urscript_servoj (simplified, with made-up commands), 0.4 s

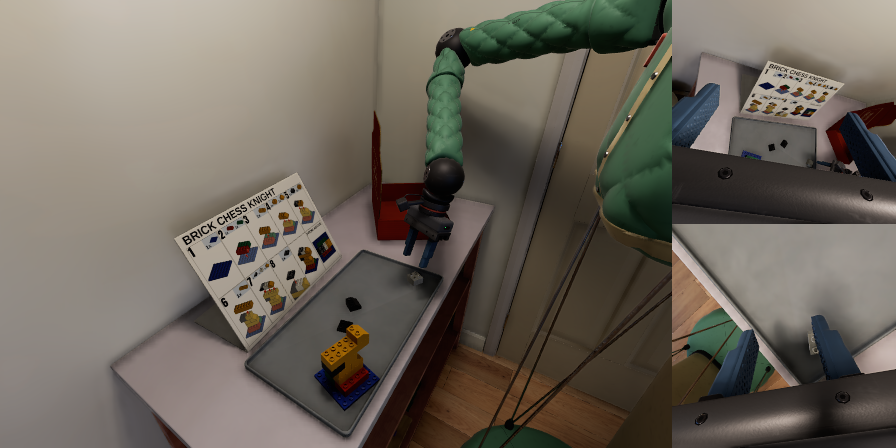R joints 84 31 -128 130 -140 54 -123, 466 -9 950, 14 26 -96, 88 -48 0, 49. L joints 6 65 32 123 -88 84 28, 607 542 1472, 65 -41 -64, -16 -89 42, 110. Torso joints 914. Camera 264 651 1437, 48 -72 -50, -85 -53 -4
right: servoj([1.4582, 0.5350, -2.2270, 2.2723, -2.4389, 0.9357, -2.1522])
right: rq_move(141)
left: servoj([0.1066, 1.1393, 0.5600, 2.1436, -1.5369, 1.4713, 0.4879])
left: rq_move(0)
set_torso([0.914])

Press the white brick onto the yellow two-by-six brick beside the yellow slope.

right: servoj([1.3447, 0.6992, -2.2237, 2.2436, -2.5345, 0.9105, -2.2438])
left: servoj([0.1053, 1.1382, 0.5598, 2.1395, -1.5373, 1.4717, 0.4836])
